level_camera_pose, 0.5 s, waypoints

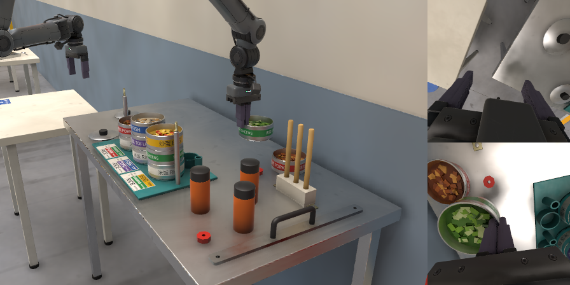R 92 430 1217, 0 100 0, -87 0 -49, 6. L -583 403 1777, 0 100 0, 76 0 -65, 94. Base. Camera 583, 0 38 93, 100 0 0
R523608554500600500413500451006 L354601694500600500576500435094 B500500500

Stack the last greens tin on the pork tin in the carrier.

R523607554501600501413501451000 B395589553
